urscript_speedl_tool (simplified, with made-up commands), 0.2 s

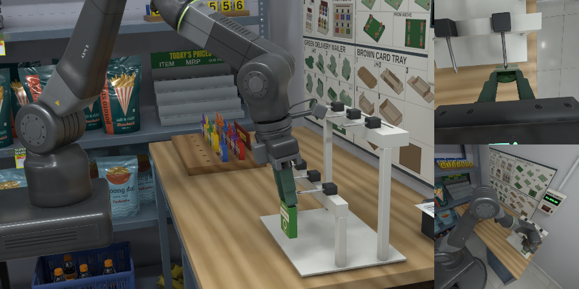R 110 361 928, 17 98 4, 20 0 -98, 31. Base. Camera 504, -1 27 96, 100 6 0

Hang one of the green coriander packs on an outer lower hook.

speedl(in_tool([0.014, -0.001, 0.002, 0.00, 0.00, 0.02]), a=5)
rq_move(255)
set_base([0.000, 0.000, 0.00])
